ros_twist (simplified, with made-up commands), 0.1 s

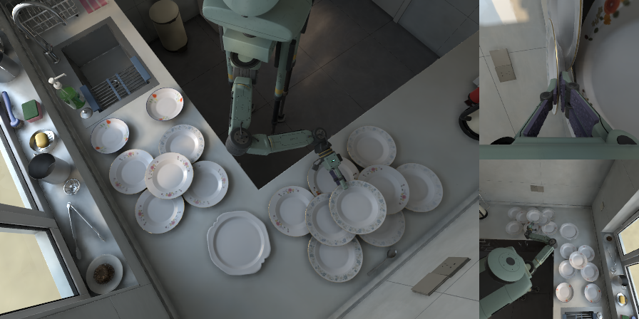R 541 578 886, 63 74 -23, -25 -8 -96, 4. Base. Camera 942 307 2053, -28 -16 -95, -37 93 -5

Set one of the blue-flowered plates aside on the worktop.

twist: {linear: {x: 0.206, y: -0.064, z: 0.091}, angular: {x: -0.06, y: -0.06, z: 0.00}}
gripper: {position: 0.000}
cmd_vel: {linear: {x: 0.000, y: 0.000}, angular: {z: 0.00}}
